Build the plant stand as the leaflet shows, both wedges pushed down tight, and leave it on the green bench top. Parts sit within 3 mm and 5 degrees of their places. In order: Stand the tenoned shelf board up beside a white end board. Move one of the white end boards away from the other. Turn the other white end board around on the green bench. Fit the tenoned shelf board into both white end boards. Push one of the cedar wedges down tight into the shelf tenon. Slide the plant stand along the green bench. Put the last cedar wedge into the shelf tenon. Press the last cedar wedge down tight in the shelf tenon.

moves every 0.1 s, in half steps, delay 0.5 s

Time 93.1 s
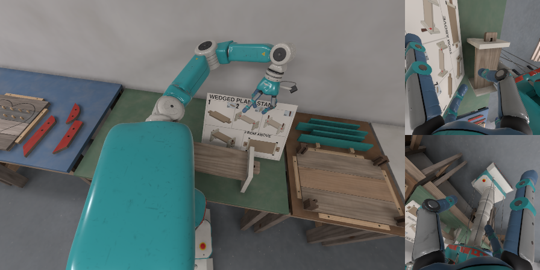C555 R549675199499588547400501497073t500456623i594500610m500543623r404500609e488600145 L561635385486596474553485416032t500523623i596500608m500477623r408500612e509609429

L497508607506538491500
L495530599506536491500r496500497
L493552589506534491500
L489576569507530493500
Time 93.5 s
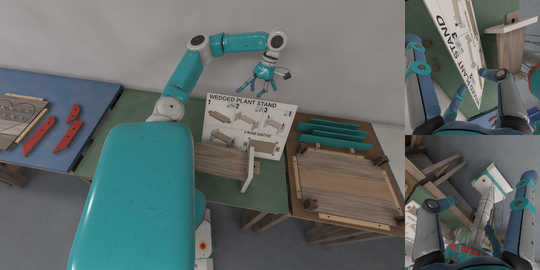C555 R549675199499588547400501497073t500456623i594500610m500543623r404500609e488601145 L561635409487598482528486405033t500523624i596500609m500476623r410500613e501604432

L487594549505526493500r497500497
L486602533505520495500r497500497
L485606525505518495500r497500497
L486604523503518495500
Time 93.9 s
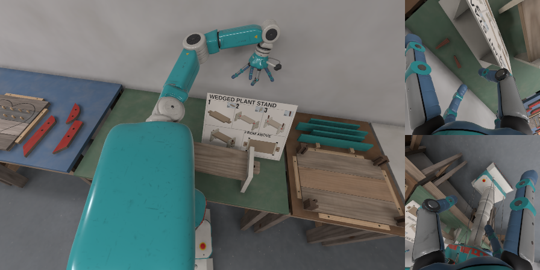C555 R549675199499588547400501497073t500456623i594500610m500543623r404500609e488601145 L561640431491599490500490401033t500523624i596500609m500476623r409500613e496604433

L486606523503516495500
L486604523503516495500
L485606525503518495500
L485606525503516495500
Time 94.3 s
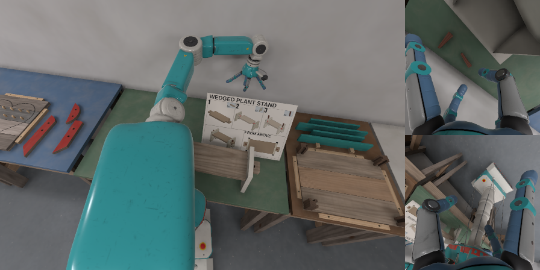C555 R549675199499588547400501497073t500456623i594500610m500543623r404500609e488601145 L559660442493600495482494402033t500523624i596500609m500476623r407500612e491608435

L486602523503516495500
L490586520501514496500
L491566516501510496500
L494538509502506498500
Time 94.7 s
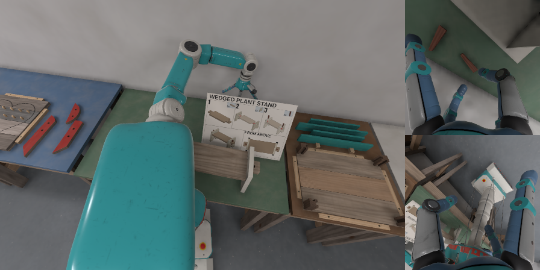C555 R549675199499588547400501497073t500456623i594500610m500543623r404500609e488601145 L556684447496600498470497405033t500523624i596500609m500476623r407500611e488613436

L496516503
hold
hold
hold
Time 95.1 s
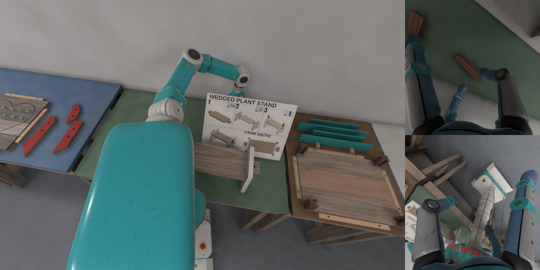C555 R549675199499588547400501497073t500456623i594500610m500543623r404500609e488601145 L554706452499600499459499409033t500523624i596500609m500476623r407500611e489624437

R502492518503492493500t500508500i502500498m500492500 L501512504
R506484540506484487500t500512500m500488500 L503526506500502500500
R511480555506476480500t500512500m500488500 L503534504
R512476563506472478500t500513500m500487500 L500528502t500495500m500504500
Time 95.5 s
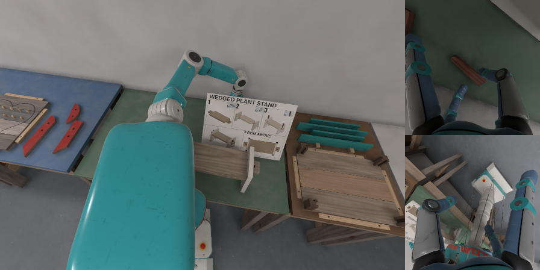C555 R549675199499588547400501497073t500456623i594500610m500543623r404500609e488601145 L553709453500600500458500409033t500523624i596500609m500476623r407500611e489625437

R513476567508472478500t500504499m500494499 L498516500t500494500m500505500
R514476569508472478500t500512496i501500499m500482494r502500502
R516474570508470476500t500502499i503500498m500497499r500500499 Lt500494500m500505500
R516474570508470476500t500510497i501500499m500486495r501500501 Lt500494499m500505500
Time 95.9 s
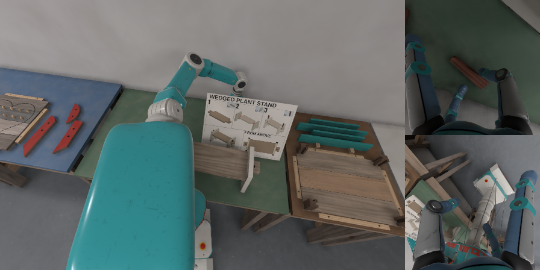C555 R551672207502587550401510487054t500467623i594500611m500534624r404500609e490603145 L554713453500600500457500410033t500523624i596500609m500476623r407500611e491628436

R516474570508470478500t500499502i503500497m500503502r499500499 Lt500493499m500505500
R516474570508472478500t500504499i500500499m500493498r499500499 Lt500493499m500505500
R515474568508472476500t500496502i502500498m500506503r498500498 Lt500495500m500505500
R514474569509470476500r498500498 Lm500502500
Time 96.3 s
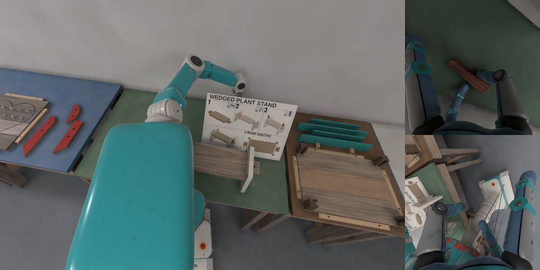C555 R553668219505584554408525470032t500476621i593500611m500522621r405500609e495608145 L554714453500600499457499410026t500520624i596500609m500480623r407500611e491629436

R516474570510470478500r497500497e553528522 Lt500491495i498500501m500513493r498500498
R518476570508472478500 L498512500t500483489i496500504m500525483r501500500
R515476568508472476500 Lt500477483i495500504m500532474r503500503
R514474569508470476500r498500498 L498506502t500478485i495500504m500531476r504500503
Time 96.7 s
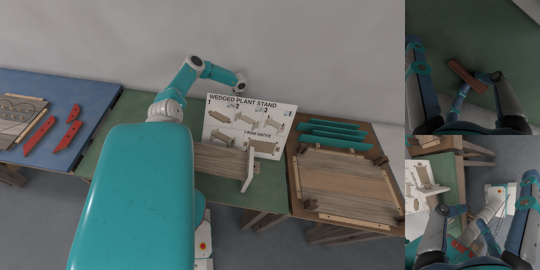C555 R557663234506580560422542453025t500480621i595500610m500518621r406500610e505616146 L554714453500600500457500410015t500514623i596500609m500485623r407500611e491629436

R515474568508470478500 L498484500i495500504r504500503
R515476564508474480500 L498462500i495500504r504500503
R508484539506484487500 L500462500i494500504r505500503
Li494500504r503500502
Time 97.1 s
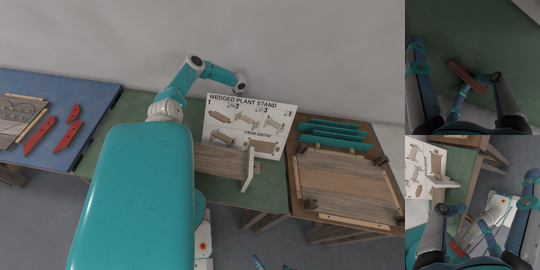C555 R560657251505574567446559440033t500476623i597500608m500523623r406500610e520624153 L554714453500600500457500410011t500512622i593500611m500488622r409500613e491629436

R498498500
R498498500 Li495500503r503500502
hold
Lr502500501
